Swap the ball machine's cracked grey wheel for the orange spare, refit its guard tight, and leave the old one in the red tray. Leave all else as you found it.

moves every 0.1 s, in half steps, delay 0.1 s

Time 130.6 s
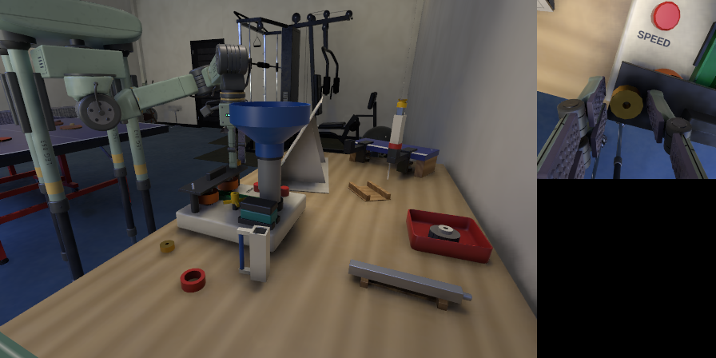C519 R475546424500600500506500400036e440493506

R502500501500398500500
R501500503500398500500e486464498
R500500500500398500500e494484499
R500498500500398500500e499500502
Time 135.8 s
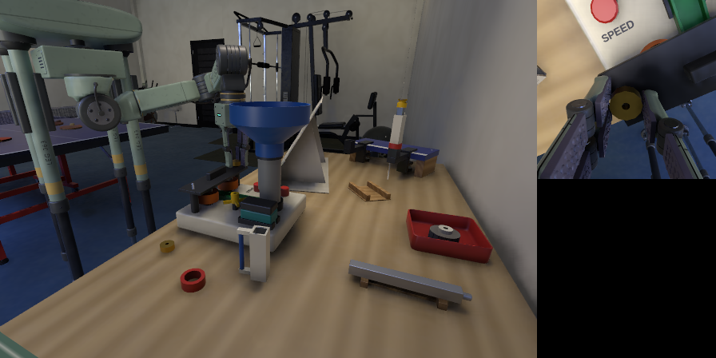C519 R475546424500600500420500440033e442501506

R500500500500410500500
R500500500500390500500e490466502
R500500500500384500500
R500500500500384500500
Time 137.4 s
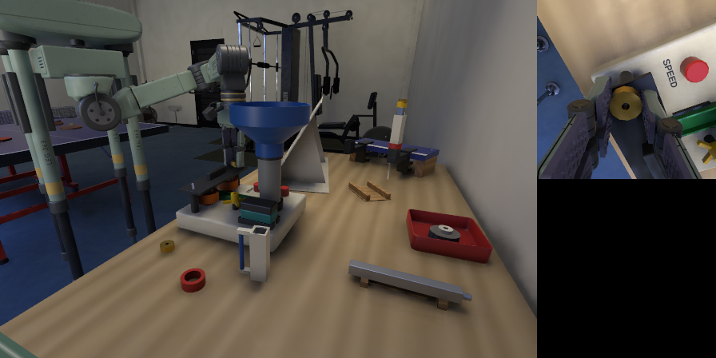C519 R475546424500600500551500414025e440494506

R497500501500614500500
R497500501500616500500
R497500501500608500500
R500498500499570502500
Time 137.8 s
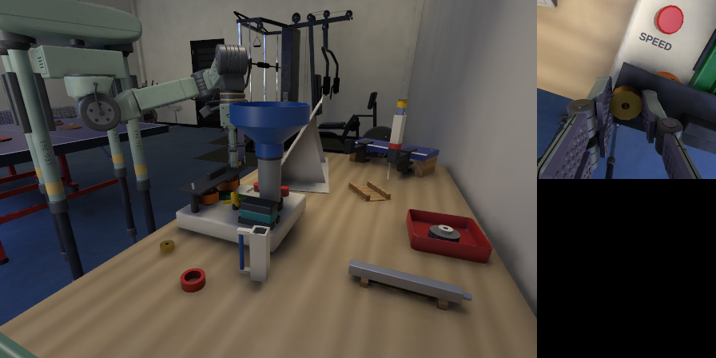C519 R475546424500600501474501404025e442500507

hold
R501498498500508500500
hold
R501498498500510500500
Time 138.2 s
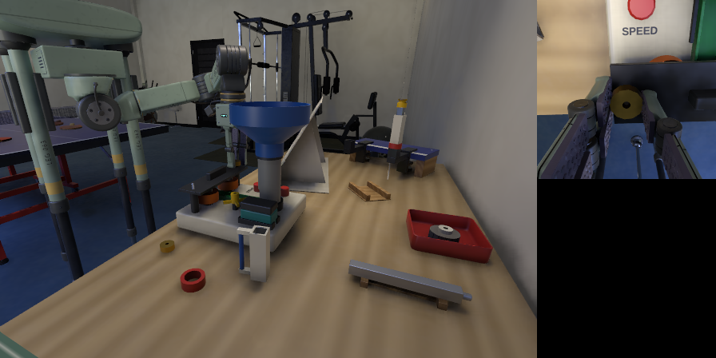C519 R475546424499600501455500411025e442501506

R501498498500544500500
R501498498498574499500
R501498498498560499500
hold
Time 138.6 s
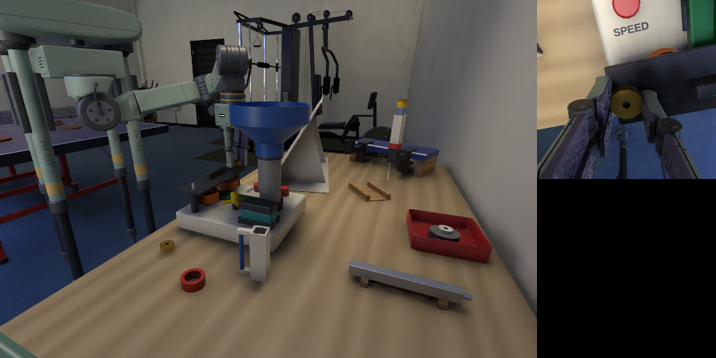C519 R475546424500600500430500428026e443504506

hold
hold
R501498498500504500510
hold
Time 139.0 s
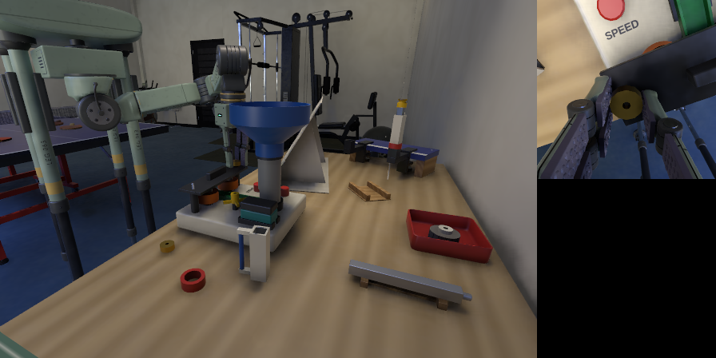C519 R475546424500600500427500432026e443504506

hold
hold
R500500500501486498500
R500500500501460498500
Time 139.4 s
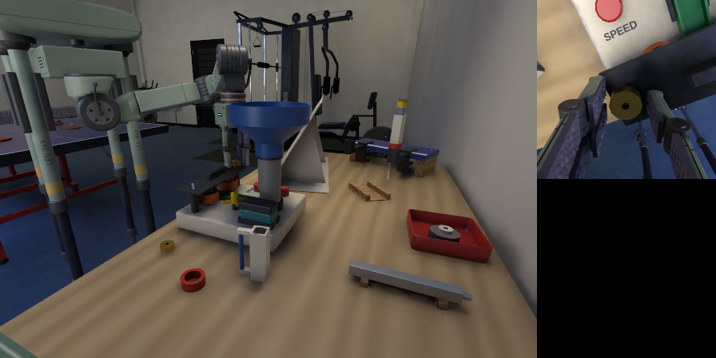C519 R475546424500600500426500433036e443503506

R500500500500442500500
R499500502500436500500
R500500500500448500500
R500500500500474500500
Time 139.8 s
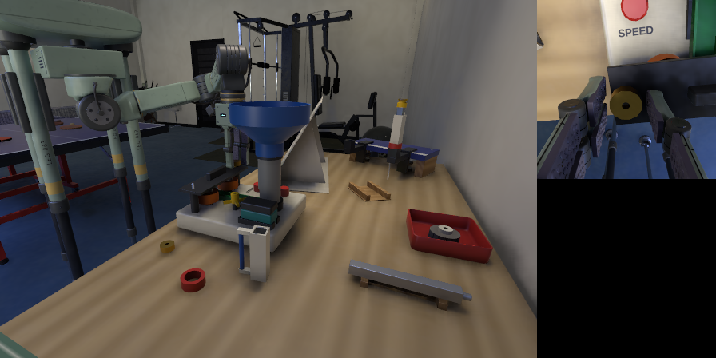C519 R475546424500600501459501409036e442501506

hold
hold
R500500500500500500480
hold
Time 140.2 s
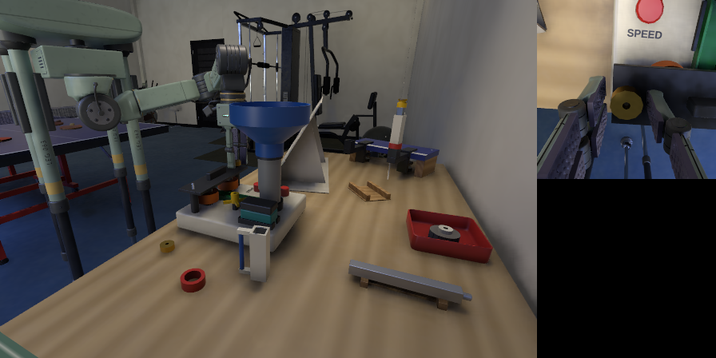C519 R475546424500600501465501406036e442501506

hold
hold
hold
hold
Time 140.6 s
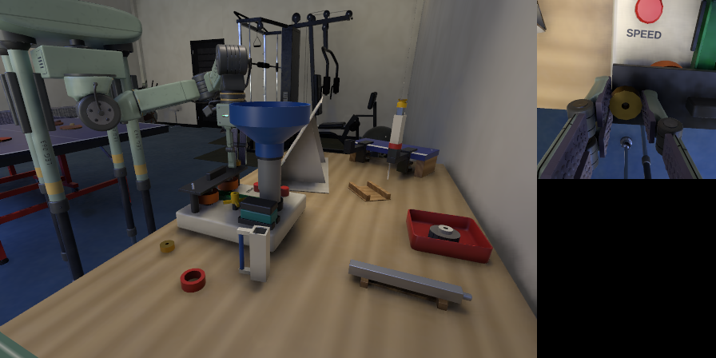C519 R475546424500600501465501406026e442501506

hold
hold
R500498500500516500500
R500498500500540500500
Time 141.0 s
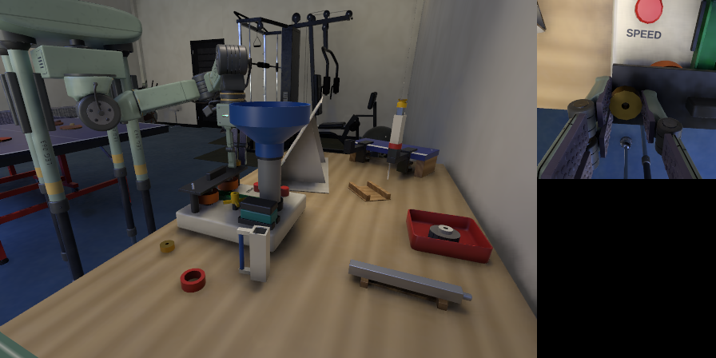C519 R475546424500600501464501407025e442501506

R500498500500560500500
R500498500498568499500
R501498498498554499500
R501498498500530500500
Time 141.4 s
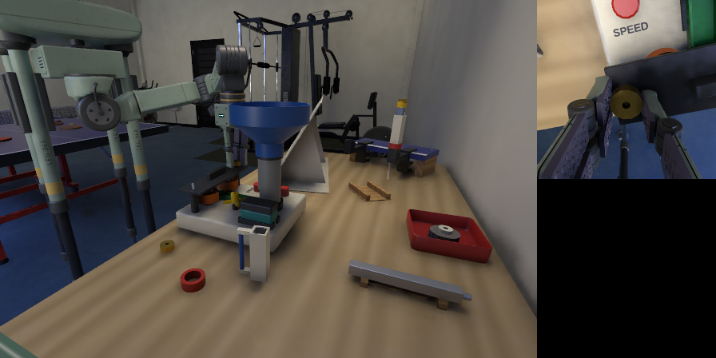C519 R475546424500600500432500427026e443504506

R501498498500512500500
hold
hold
R500498500500502500514
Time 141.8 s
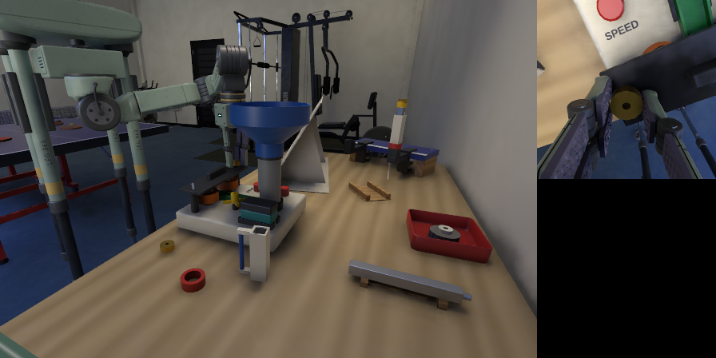C519 R475546424500600500426500432026e443504506

hold
hold
R500498500
hold
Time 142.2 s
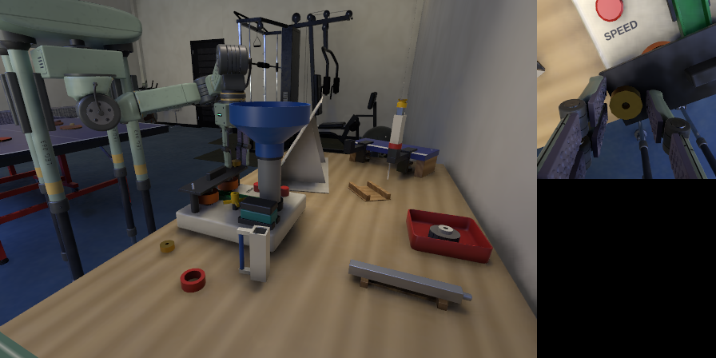C519 R475546424500600500426500433040e443504506

hold
R500496500
R500490500
R500484500e497486501
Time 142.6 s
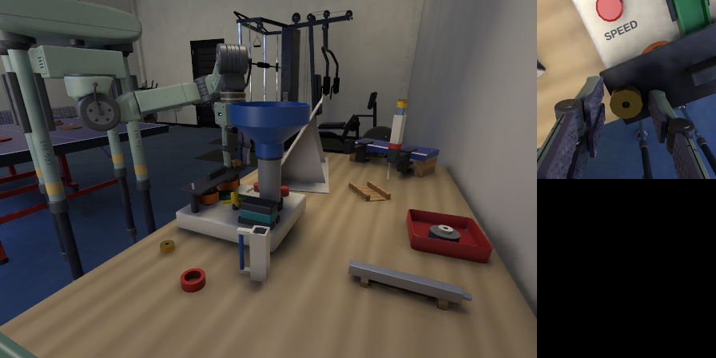C519 R475545424500600500426500433040e443503506

R500480500e493472501
R494472495e490456497
R484464483500496500500e494454490
R474460463500488500500e502458477
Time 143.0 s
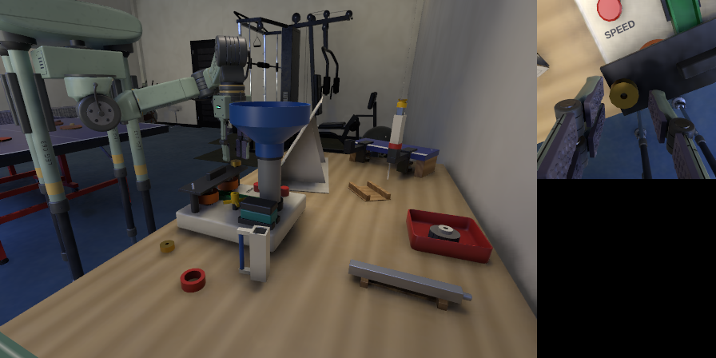C519 R474539422500600500427500432040e442496505

R463466440500478500500
R456476421500472500500
R454484411500470500500
R454492407500468500503
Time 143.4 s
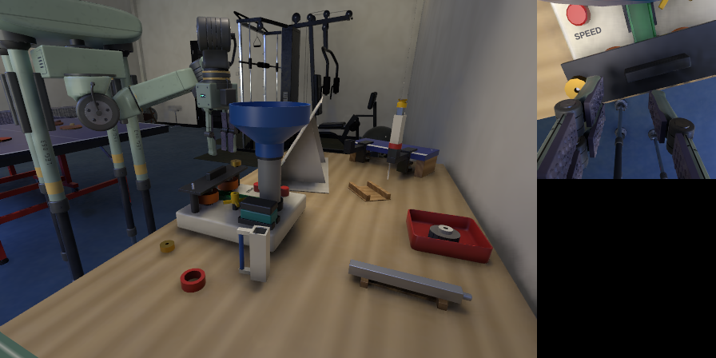C519 R466534410500600501438500422040e444490497

R458498404500468500500
R458506402498468499500
R461516406498470499500e512482419
R463524407497468501500e517504415
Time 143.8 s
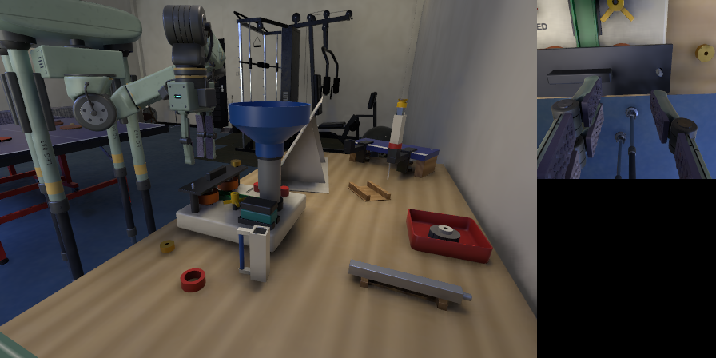C519 R456535387500600501460501408043e449484476

R467532408499468502500e521526415
R469546416500468500500e519530420
R469558421498468499500
R476570435498470499500
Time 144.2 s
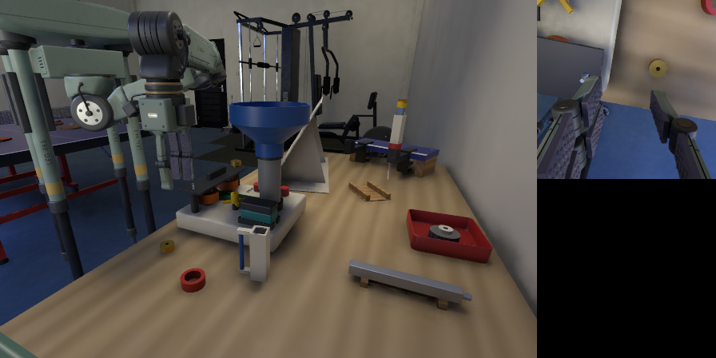C519 R449544369500600501483501401043e452488458

R486574455498476499500
R491570473498482499503
R497554488
R499534497
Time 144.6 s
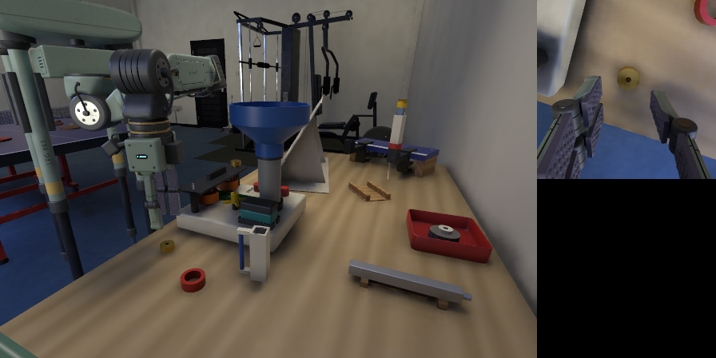C519 R447558362500600501496501400046e454494452

R500516500
hold
hold
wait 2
R500518500
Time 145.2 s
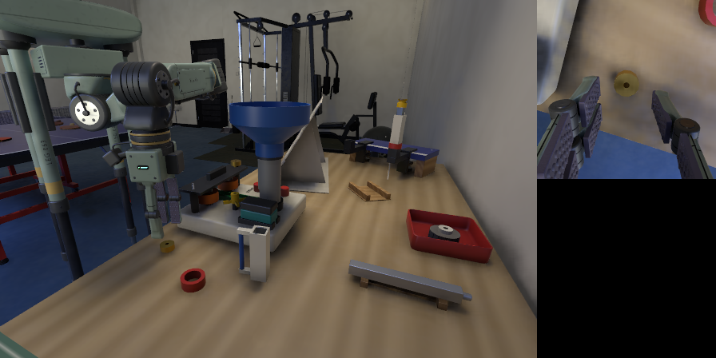C519 R447560362500600500496500400046e454495452

R500536500
R500546500
R500542500
R500532500
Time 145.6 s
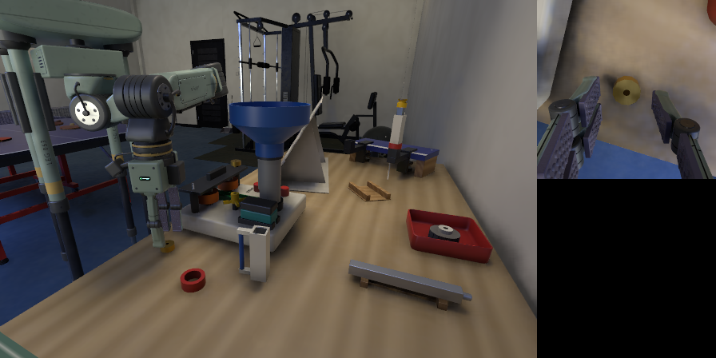C519 R447567362500600500496500400046e455499451

R500520500500498500470
R500512500
R501506498500500500500
hold
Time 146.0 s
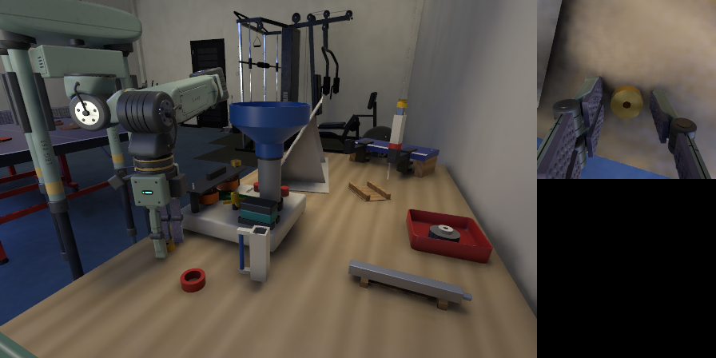C519 R447571362500600500496500400035e455500451

hold
hold
R500492500
R500480500500498500500
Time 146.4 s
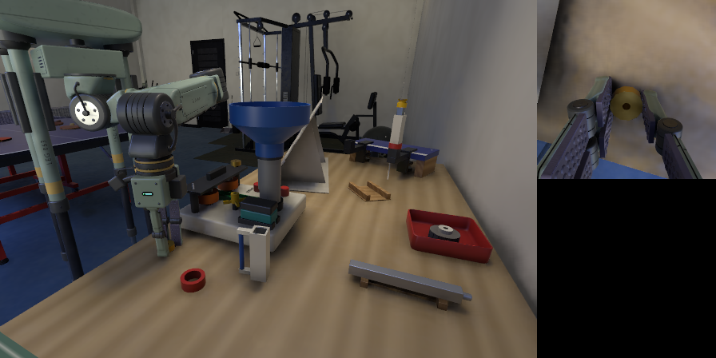C519 R447571362500600500496500400025e455500451

R499460502500488500500
R501442503500474500500
R505420509500454500500
R508406515500440500500
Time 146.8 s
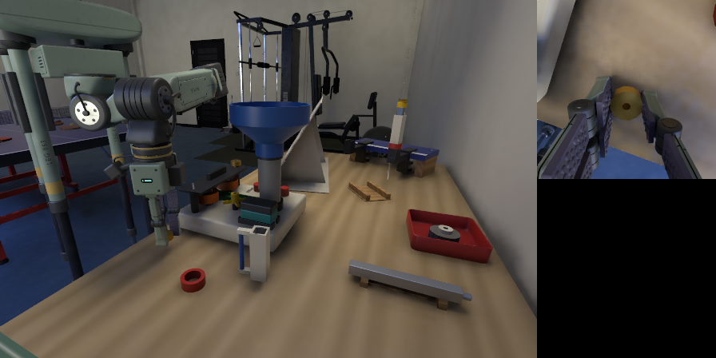C519 R448561362500600500509500400025e454494453

R514404531500432500500e487456531
R519414547501432503500e491472547
R529442565501434503500e492480563
R533468574500438500500e491482573
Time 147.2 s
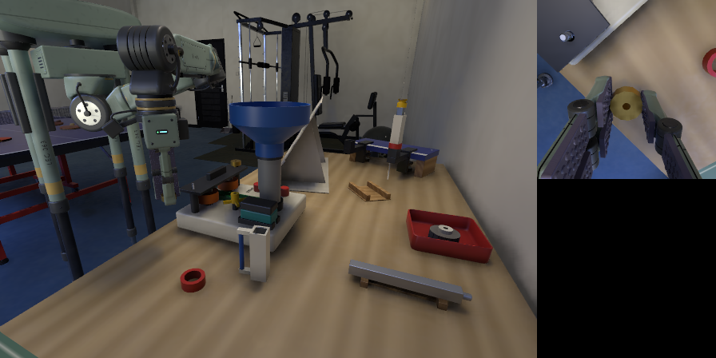C519 R451543370500600500554500416025e451486462

R529492569501456498500e497504565
R523502553502474501500e504526546
R514506527502490501500e506526525
hold
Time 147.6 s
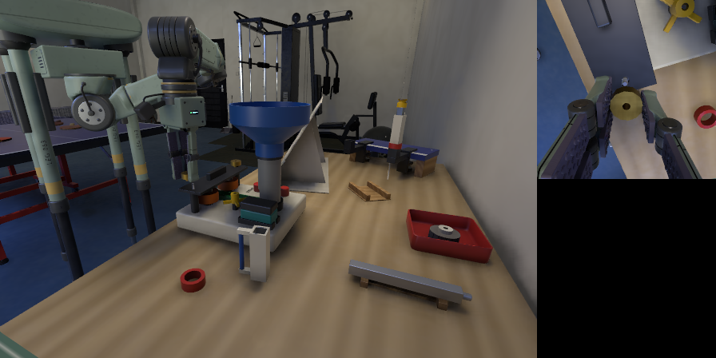C519 R456541382499600500576500435025e451489473

hold
hold
R500500500
hold
R500502500
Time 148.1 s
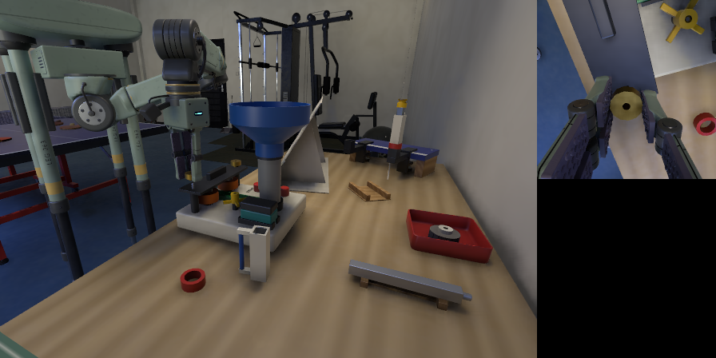C519 R457541383500600500576500435025e452489473

R500506500
R500512500
R500514500
R500512500
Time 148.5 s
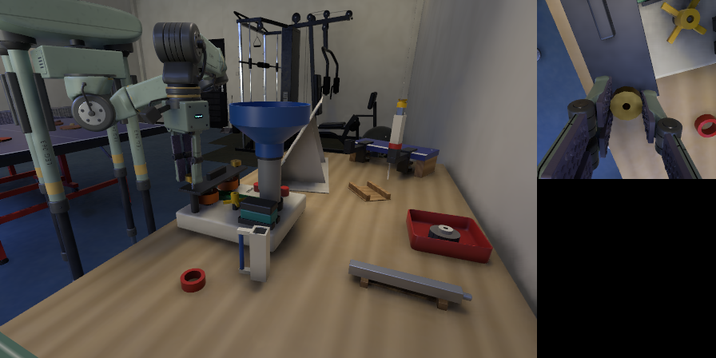C519 R457543383500600500576500435025e452490473

R500510500
R500510500
R500510500
R500506500
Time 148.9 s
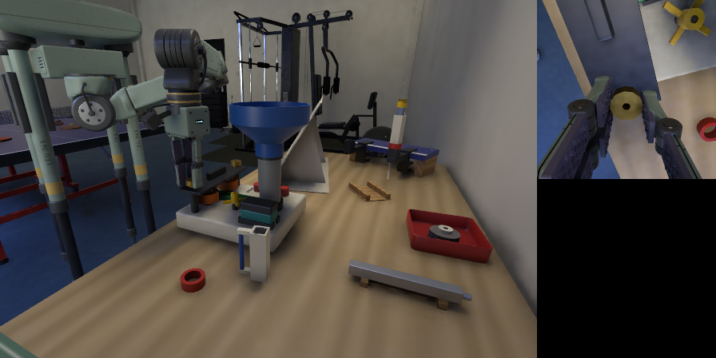C519 R457545383500600500576500435025e452491473

hold
hold
R500504500500546500500
R499504502500592500500
R499504502500614500500
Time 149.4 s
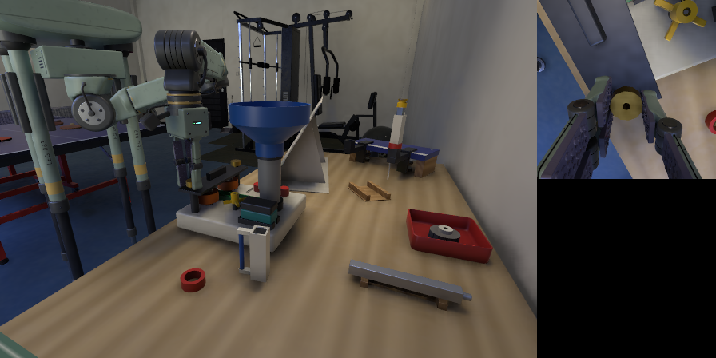C519 R457545383500600500552500414025e453493472

R499504502500616500500
R499504502500618500500
R499504502500618500500
R499504502500616500500e504520500
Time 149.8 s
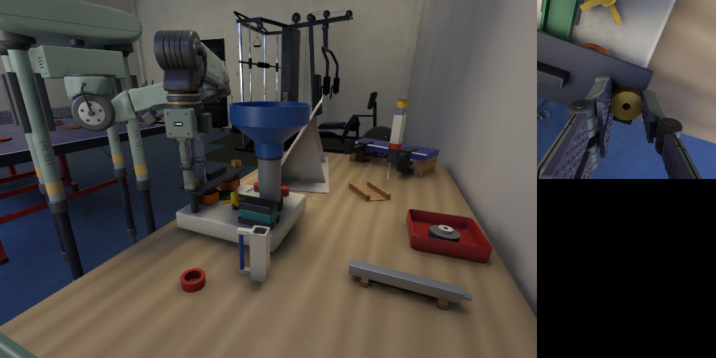C519 R457545383500600500472500404025e455499472

R499504502500616500500e499496502
R499504502500618500500
R499504502500610500511
R499504502500570500500
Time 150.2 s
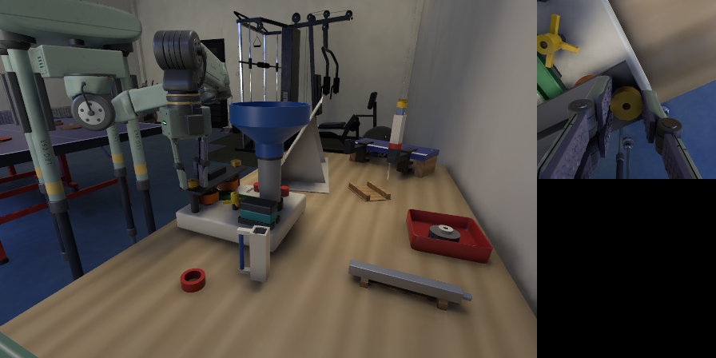C519 R457545383500600500411500454025e455501472

R499502502500518500500
R499502502500456500500
R500502500500412500500
R500502500500388500500e492468503
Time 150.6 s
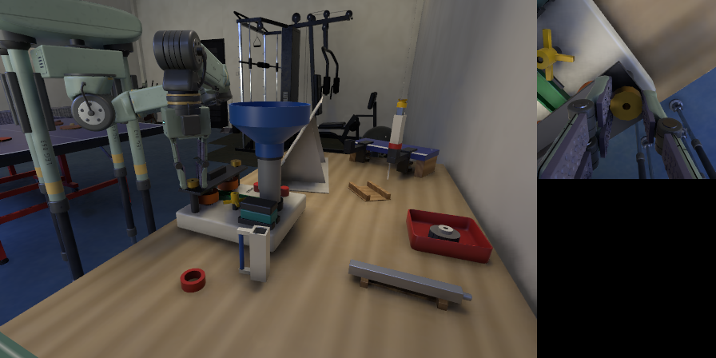C519 R457546383501600500422500438028e455500472

R500498500500384500500
R500496500500384500500
R500498500499388502500
R500500500499386502500
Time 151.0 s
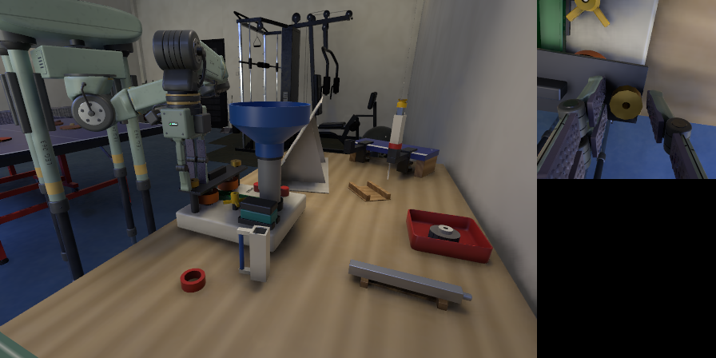C519 R457545383500600500494500400036e453493472

R500500500500386500500
R500500500500386500500
R500498500500384500500e496490503
R502498501500386500500
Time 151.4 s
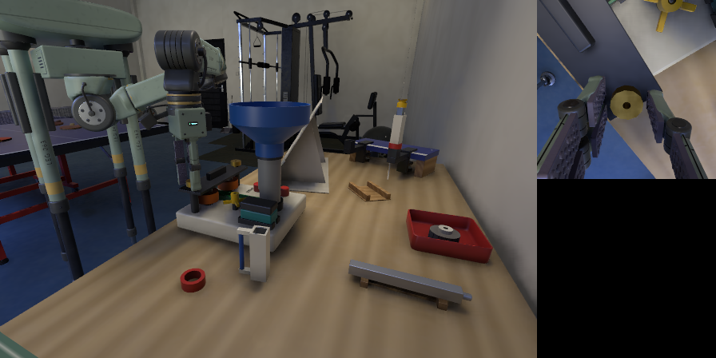C519 R457545383500600500570500428036e451488473

R502500501500386500500e502506501
R500500500500386500500e502506501
R500502500500386500500
R500500500500384500500e499500502
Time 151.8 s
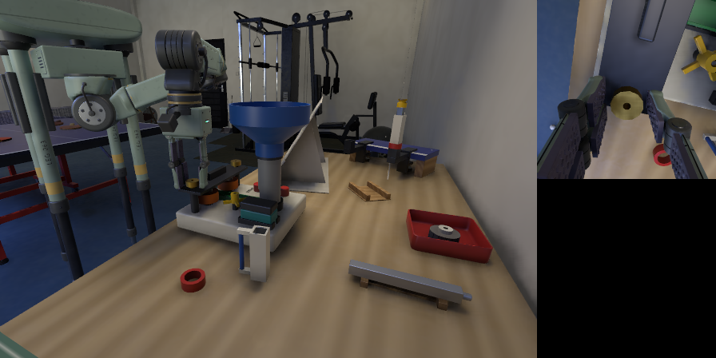C519 R457545383500600500600500503036e451487473

R499498502500394500480e502506501
R500500500500434500500
R500500500500484500500
R500500500500544500500
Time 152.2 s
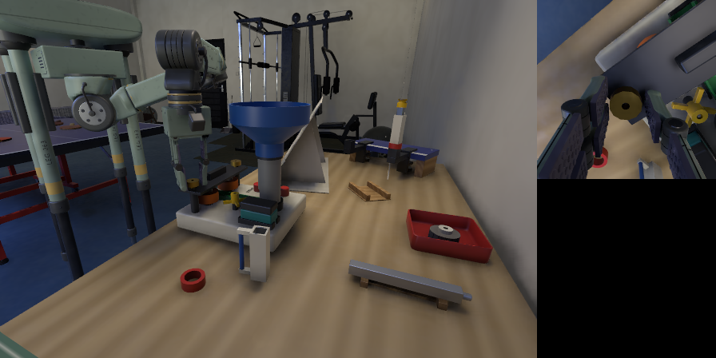C519 R457545383500600500587500549026e451488473

R500500500500590500500
R500500500500610500500
R500500500500614500500
R500500500500616500500
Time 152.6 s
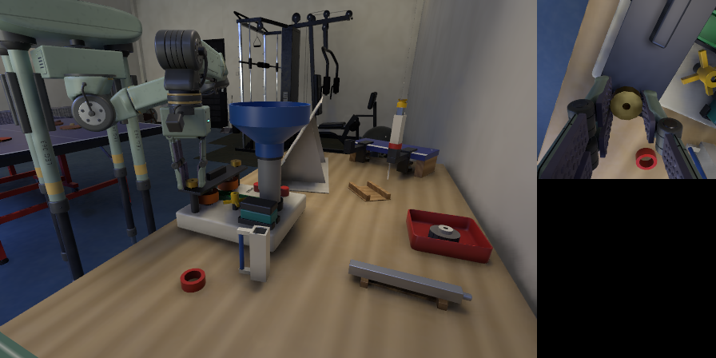C519 R457545383500600500598500479025e453494473

R500500500500614500500
R498500499500616500500
R498500499500616500500
R498500499500616500500e502506496
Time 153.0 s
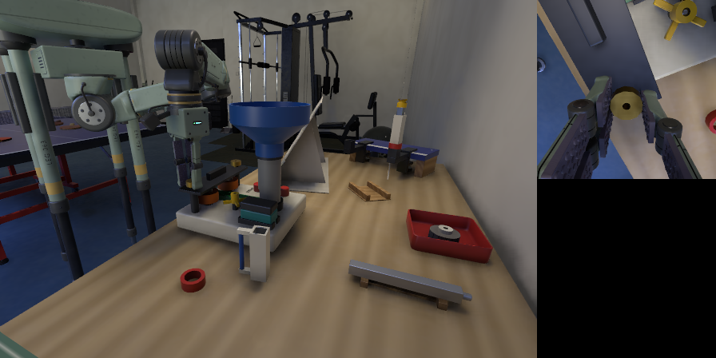C519 R457545383500600500551500414025e455499472

R498500499500616500500e499496502
R498500499500616500500
R498500499500612500500e502508501
R497500501500614500500e497490501
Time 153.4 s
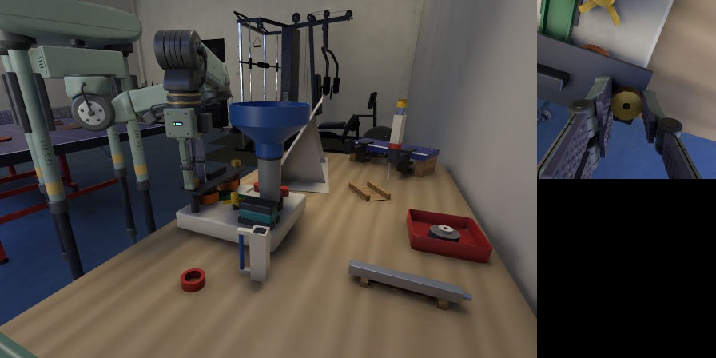C519 R457545383500600500471500404025e455500471

R497500501500614500500
R497500501500614500500
R497500501500606500511
R497500501500568500500
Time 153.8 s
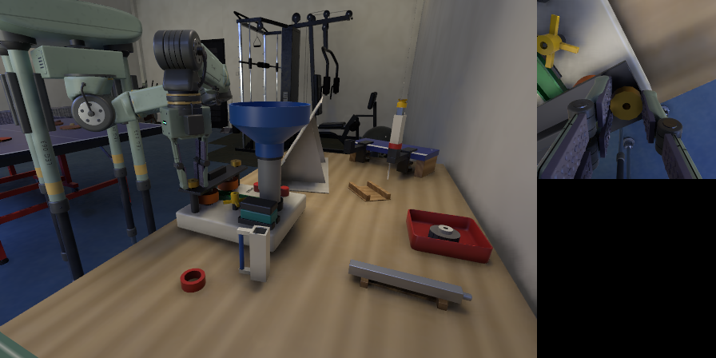C519 R457545383500600500415500447025e455501471

R500500500500516500500
R500502500500456500500
R500502500500412500500
R500500500500390500500e493468505
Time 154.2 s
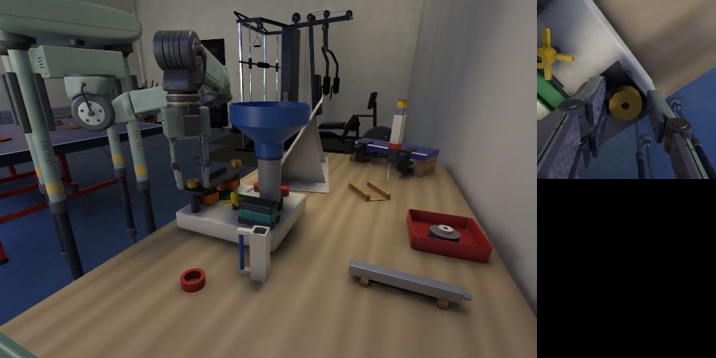C519 R456546383500600500422500437036e455501471

R500498500500386500500
R502500501500384500500
R502500501500382500500
R500500500500384500500
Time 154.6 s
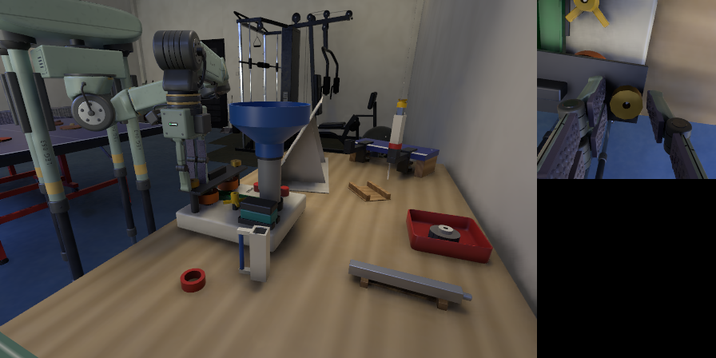C519 R457545383500600501494501400036e453494472

R500498500500386500500
R500500500500386500500
R500500500498384499500
R500500500498386499500e496492503
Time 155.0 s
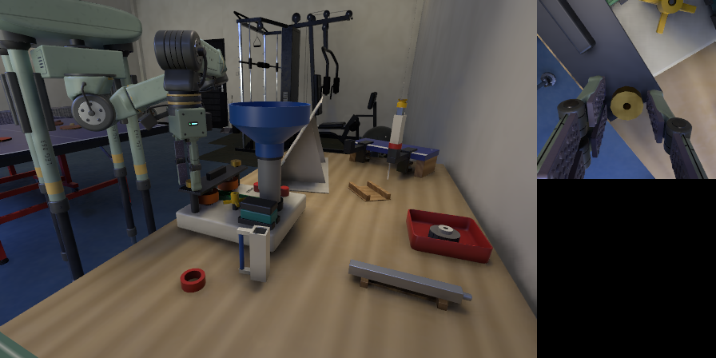C519 R457545383500600500569500428036e451488473

R500498500500386500500
R500500500499386502500e502506501
R500500500500386500500e502506501
R500502500500384500500
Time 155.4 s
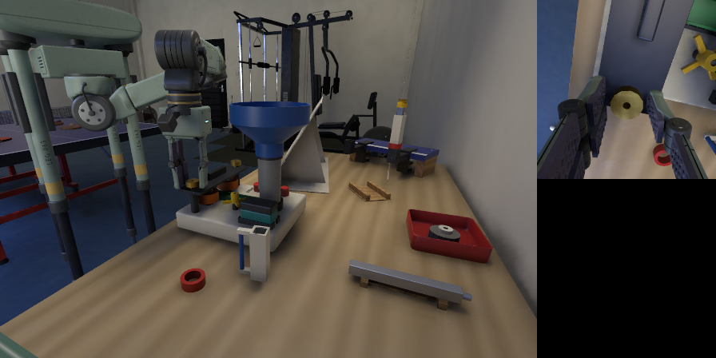C519 R457545383500600500600500502036e451488473

R500500500500392500480e502504501
R500498500500434500500
Re506518501
hold
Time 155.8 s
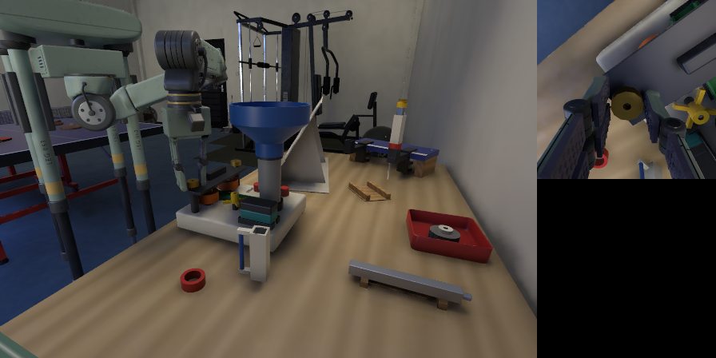C519 R457545383500600500586500550026e452489473

hold
hold
R500500500500548500500
R500500500500594500500
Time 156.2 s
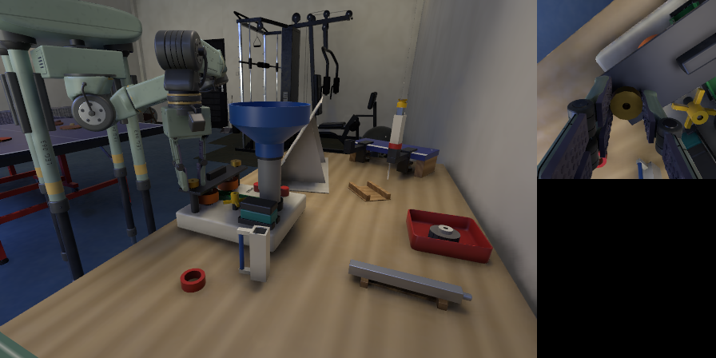C519 R457545383500600500592500539025e452491473

R500500500500612500500
R500500500500616500500
R500500500500616500500
R500500500500614500500
